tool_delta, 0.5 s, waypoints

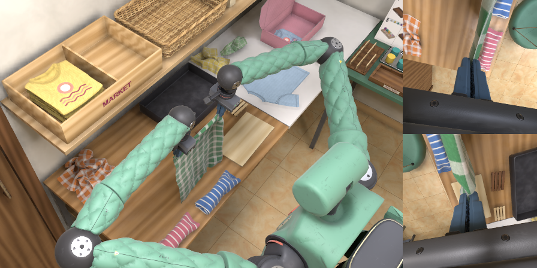R 119 1245 1054, -8 99 7, -77 -10 63, 3. L -41 1245 861, -7 100 6, 76 10 -64, 2. Base. Camera 2474, 3 80 61, 100 -4 0

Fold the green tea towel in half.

R499500500500500500499 L499500500500500500498 B500500500
